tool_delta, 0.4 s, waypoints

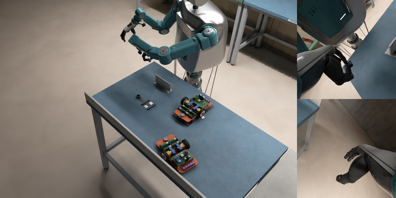R -160 1262 2006, 0 100 0, -96 0 -30, 62, tips 15 8 124, 24 85 125, 6 86 125. L -1 1289 1757, 0 100 0, -89 0 -46, 7, tips 18 -31 106, 19 -62 108, 6 -45 63. Base. Camera 1389, 0 69 72, 100 0 0

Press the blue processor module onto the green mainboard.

R500500500t500500500i500500500m500500500 L500500500500500500493t500493496i501508496m500500500 B496502511
